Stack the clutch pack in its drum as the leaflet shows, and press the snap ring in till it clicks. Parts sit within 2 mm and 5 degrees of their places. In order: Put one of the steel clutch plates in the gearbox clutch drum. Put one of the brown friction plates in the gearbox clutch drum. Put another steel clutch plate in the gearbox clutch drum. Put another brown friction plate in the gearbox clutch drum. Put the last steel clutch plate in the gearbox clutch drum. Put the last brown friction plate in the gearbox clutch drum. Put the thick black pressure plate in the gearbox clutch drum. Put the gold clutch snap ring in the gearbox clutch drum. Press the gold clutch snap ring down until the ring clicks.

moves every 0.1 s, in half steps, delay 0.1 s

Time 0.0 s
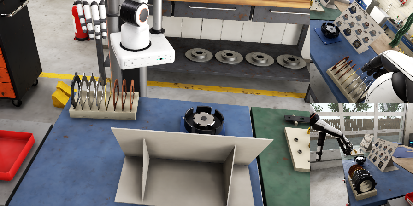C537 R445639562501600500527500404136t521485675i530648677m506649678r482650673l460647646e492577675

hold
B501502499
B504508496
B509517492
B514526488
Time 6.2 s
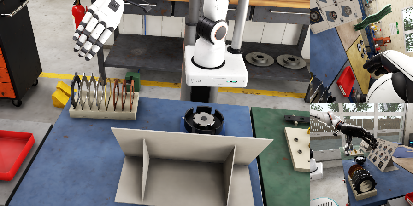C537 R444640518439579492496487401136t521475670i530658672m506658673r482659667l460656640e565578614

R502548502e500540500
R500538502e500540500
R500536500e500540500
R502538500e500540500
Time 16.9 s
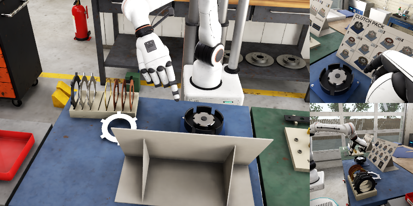C537 R516664497535593504515499401099t521485675i521649676m508561606r486557595l470555585e554610601

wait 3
R500498500t500502501i500497501
R492492491500502502500t500512502i500487502
R480484479503504504500t500517502i500482502
R463474461505508505500t500513500i500486500
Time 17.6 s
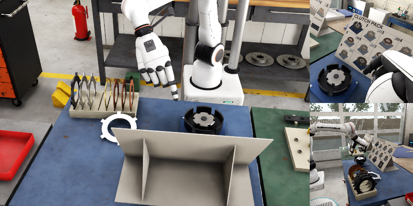C537 R515663496535594504514500401086t521493677i521639678m508561606r486557594l470555585e554610601

R446466446505512507500t500509500i500489500
R435462436504516512500t500509500i500488500
R428464433504520513500t500512500i500487500
R422472432505522515500i500488498
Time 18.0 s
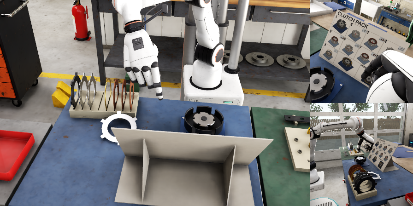C537 R504657485530595506506504400066t521505677i521624678m508561606r486557594l470555585e545615590

R416484435503524518500t500509500i500488489
R412504444501526518500t500508498i501487481
R413524454499528518500t500509492i502489482
R420548469499528518500t500510484i502491490
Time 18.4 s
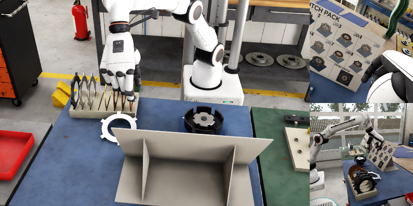C537 R483655470519598505485508402041t521520676i522602662m508561606r486557594l470555585e534626575

R426568484497526521500i501497497
R439584502495524519500t501505490i501496500
R452592514493522517500t502508492i500497500
R465590522492518515500t502507497i500499500
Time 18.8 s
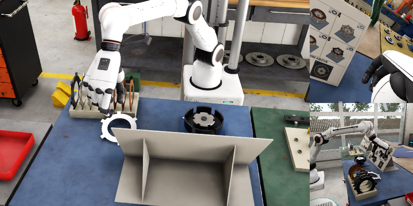C537 R467671467508600502466505406028t522530659i524596657m508561606r486557594l470555585e533626575

R478584526494514513500t501506498i501494497m500501498r500500498l500501499
R487564522496510511500t500498499i500498500m500501500r499500500l500501500
R492540515497506507500t500500498
R498518511499504504500t500501498r500500501
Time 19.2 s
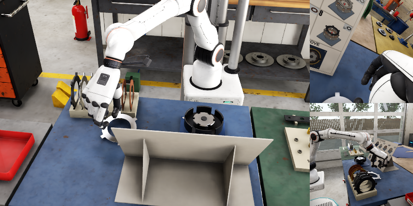C537 R462688470501600498457499410022t523535656i524593656m508562605r486557593l469556584e538621581

Rt500505498i500497499
Rt501512496i502489495m500500496r500500496l501500497
Rt501502501i500501500m501500500r500499500l501499500
Rt500499501m500500501r500500501
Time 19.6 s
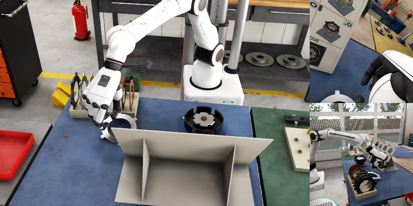C537 R461689471499600498456498410011t524543652i525588654m509562603r486557592l470556583e539620583

Rt500496502i499506502m500500503l500500502
hold
R503498504
hold
hold
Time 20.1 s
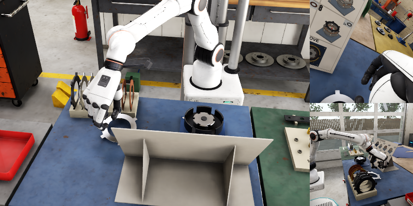C537 R461689471499600498456498410017t524539655i524594656m509562606r486557594l470556585e539620583

hold
R502512502
R502528502
R502550500500498500500
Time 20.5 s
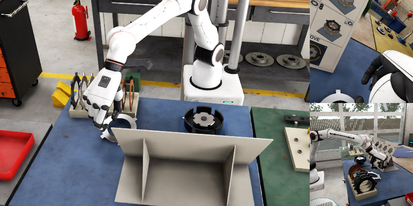C537 R462691471499600498456498410017t524539655i524594656m509562606r486557594l470556585e539620583

R502560500
R502558500
R502544502
R502530502
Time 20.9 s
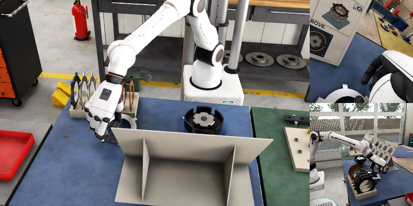C537 R462704471499600498457498410017t524539655i524594656m509562606r486557594l470556585e538621581

R500520502
hold
hold
hold
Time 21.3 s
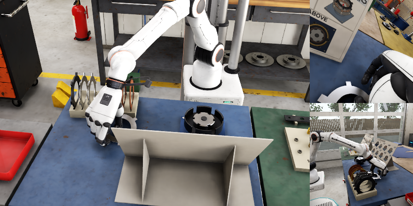C537 R461708471499600498457498410017t524539655i524594656m509562606r486557594l470556585e537622580

hold
R502498502
R502500502
R502504502
R500506502
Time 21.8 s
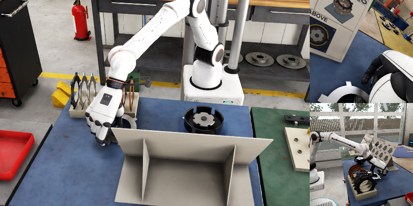C537 R462708471499600498456498410017t524539655i524594656m509562606r486557594l470556585e537621581

R500504502
R500502502
R502502502
R502502502
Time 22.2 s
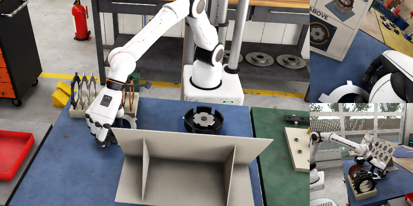C537 R461709471499600498456498410017t524539655i524594656m509562606r486557594l470556585e537622580

R502502502
R500502502
R500502502
R503504504
R503504504
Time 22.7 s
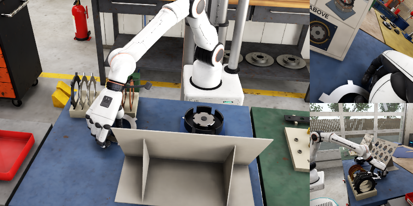C537 R461710471499600498456498410017t524539654i524594656m509562606r486557594l470556585e537622580

R500498502
hold
Ri500500501
R502498502i499500501
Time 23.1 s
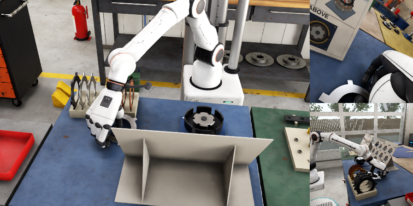C537 R461710471499600498456498410017t524539654i524594656m509562606r486557594l470556585e537622580

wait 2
Rt500505500i500496500
Ri500495500
Ri501495500
Rt500502500i501495500
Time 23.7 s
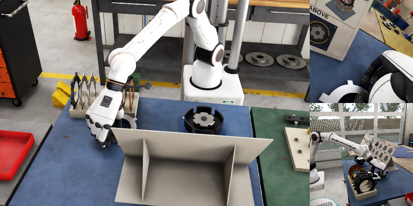C537 R461710471499600498456498410012t524543655i524591657m509562606r486557594l470556585e537622580

Ri500495500
Rt500502500i500495500
Rt500503500i500495500
Rt500504500i501495500
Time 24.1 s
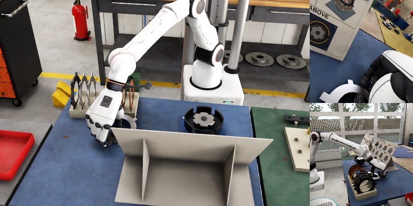C537 R462710471499600498456498410007t524545655i525585656m509562605r486557594l470556585e537622580

Rt500500499i500499500
R503502504t500502499i500498499m500500498r500500498l501500498
Rt500502498i500498498m500499495r500500496l501500496
Rt501504499i501497499r500500496
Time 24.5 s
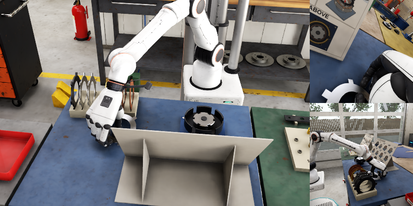C537 R462710471499600498456498410005t524546654i526583656m509562605r486557594l470556584e537622580

R500500502m500500495r500500496l501501496
Rm500500495r500500496l501501496
R502502502i500497499r500500496
Rm500500496r500501496l500501497
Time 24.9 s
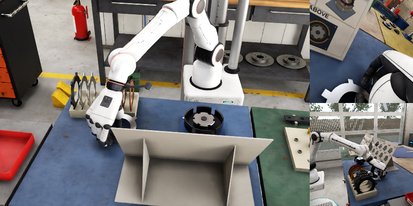C537 R461710471499600498456498410004t525547654i526583656m509561597r486557587l470557578e537622580

Rm500501496r500501496l500501497
hold
Rm500501498r499502498l500501498
hold
hold
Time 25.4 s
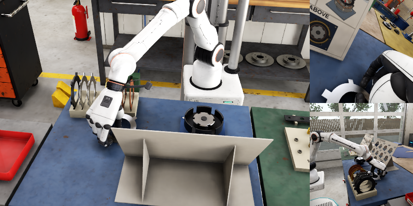C537 R462710471499600498457498410004t524547654i526583656m509562592r486559582l469559574e537622580

Rm500500501r500501501l501499501
Rm500500503r500500503l501499503
Rm500500505r500499504l501499504
hold
Rm500500503r500499502l500499502
Rm500500502r500500502l500499502
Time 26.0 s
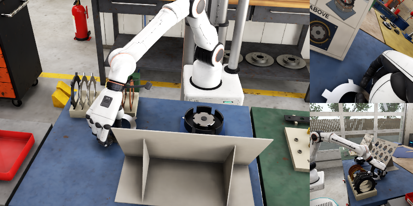C537 R462710471499600498457498410004t524547654i526583656m509562596r486559586l470557578e537622580

Rm500500502
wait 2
R500500502
R500498502
R500494502
R502492502
R502488502
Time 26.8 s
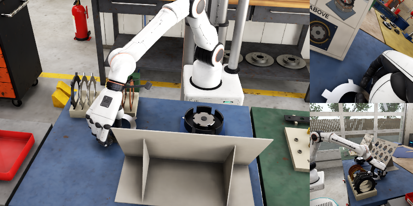C537 R462710471499600498457498410004t524547654i526583656m509562599r486558588l469556580e537622580

R500486502t501505498i501495498r500500499
R500482502i501494498m500500499l501500499
R500480502t501505498r500500498
R502480502t500506498i501493497m500500498l501501498
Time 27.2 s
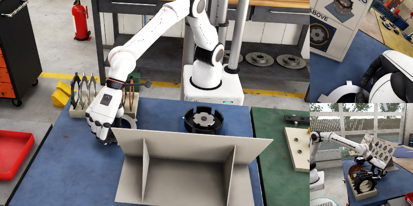C537 R461708471499600498457498410003t525548654i526583657m509562599r486558588l470556580e537621581

R502480502t500507498i501492496m500500497r500501498l500501498
R502478502i501491496m500501497r500501497l500501498
R500478502t501508497m500501497l500501498
R500478502t501509497i502490495
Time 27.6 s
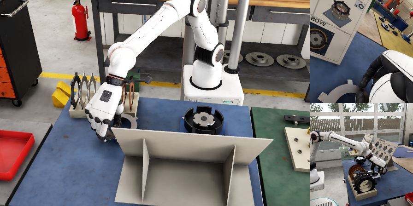C537 R462704471499600498456498410002t525549654i525582657m509562596r486559585l469557577e538621581

R500480502
R502486502t500506498i501494497m500500501
Rt500504498i501496498m500499502r500500502l501499502
Rm500499504r500499503l501499503
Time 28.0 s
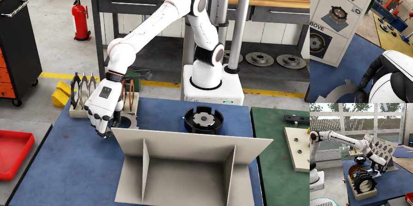C537 R462701471499600498456498410003t525548656i526581657m509563594r486559584l469558576e538621582

hold
R500494502
R500482502
R502466502m500500502r500500501l500500501
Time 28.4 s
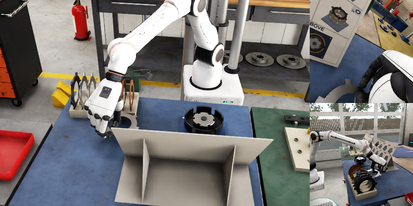C537 R462701471499600498456498410002t525548656i526581657m509562598r486558587l470557579e538621582

R502440502
R502420502
R509410503
R520410501
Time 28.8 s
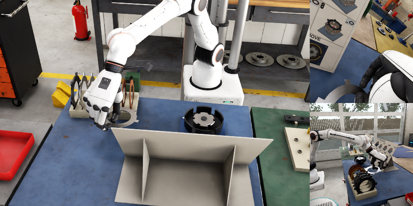C537 R462689471499600498456497410003t525547656i526581656m509562599r486558588l469557580e539620583

R546420498
R572438496
R588458495502498500500
R594472495500494500500
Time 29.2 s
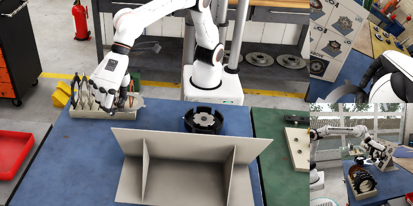C537 R471673470499600497456497410003t525547656i526581656m509562600r486558588l469557580e544617585

R598482494500490498500
R598488494499488496500
R596494494497488496500
R596498494497486496500
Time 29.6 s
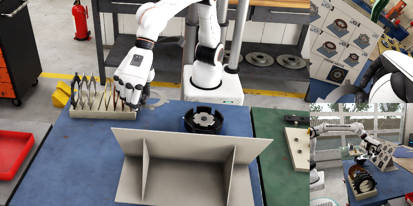C537 R492669469499600497462497408003t525547656i526581656m509562600r486558588l469557580e553613591

R596500494497484496500
R596504492497484496500
R594510495497486496500
R594514495499486496500
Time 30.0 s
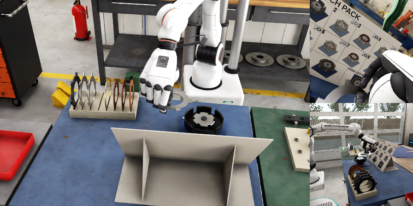C537 R513669467501600494472495404003t525547656i526581656m509562600r486558588l469557580e560610597

R592520495499488496500
R590526495497492496500t500505497i500497500
R579538497
R562546498500498498500
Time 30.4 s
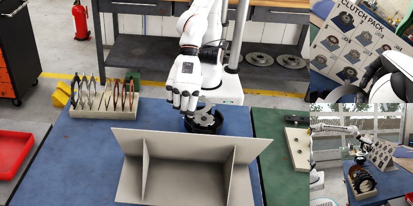C537 R531673466502600493480494402003t525547656i526581656m509562600r486558588l469557580e564609602

R536542500
R514530502
R502514502
R500504502
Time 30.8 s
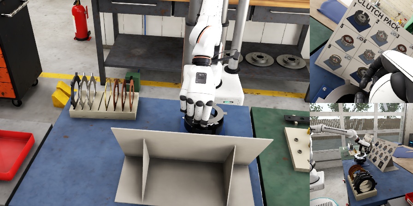C537 R542683465503600493481493402003t525547656i526581657m509562600r486558588l469557580e565609603

R498498502
hold
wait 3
R498496500
hold
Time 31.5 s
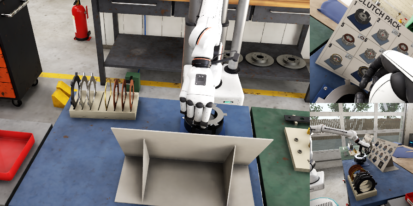C537 R542684465503600493481494402003t525547656i526581657m509562600r486558588l469557580e565609603

R498498502
hold
hold
R501500504498500500500
R501502506494500501500
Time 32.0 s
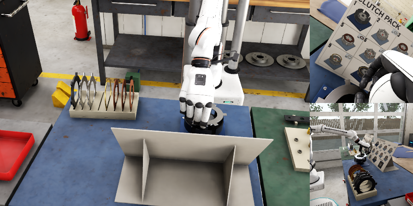C537 R542684465503600493481494402003t525547656i526581657m509562600r486558588l469557580e565609602

R499502508490500502500
R499502508487502504500
R499504508488502504500
R501504508492500501500
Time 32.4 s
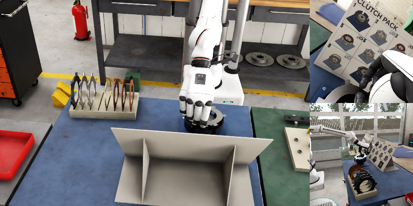C537 R542685466502599487481488403003t525547656i526581657m509562600r486558588l469557580e566608607

R501502506
R501500504500500500500t501505497
hold
hold
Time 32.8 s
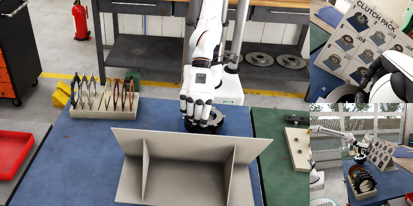C537 R542686466501598482480482404002t524548655i526581658m509562600r486558588l469557580e567608609

hold
R498502502496500503500
R500506502493502505500
R502508502495502505500
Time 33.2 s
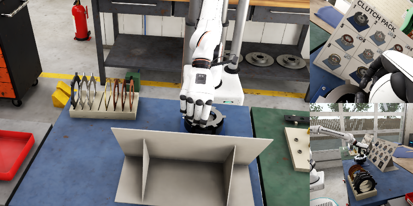C537 R542687466499598480481480404002t525548655i526581658m509562600r486558588l469557580e567608609

R500506502
R498506502
R500508502
R500508500
